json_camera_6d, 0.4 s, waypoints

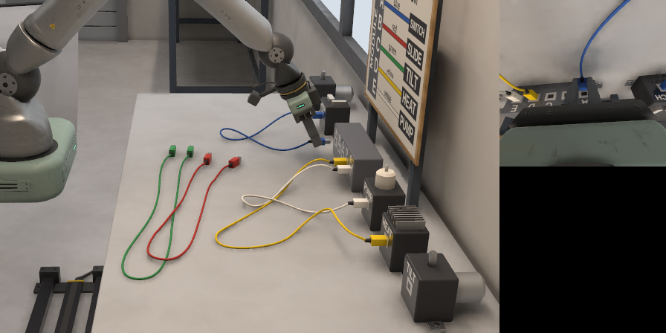R 147 -61 1703, 41 83 39, -7 -39 92, 16. Base. Camera 643, 3 -92 -39
{"arm": {"position": [0.147, -0.061, 1.703], "rotation": [-0.909, 0.405, 0.102, -0.071, -0.392, 0.917], "gripper": 0.016}, "base": [0.000, 0.000, 0.000]}

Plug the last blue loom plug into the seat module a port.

{"arm": {"position": [0.161, -0.061, 1.704], "rotation": [-0.912, 0.397, 0.103, -0.071, -0.401, 0.913], "gripper": 0.000}, "base": [0.000, 0.000, 0.000]}
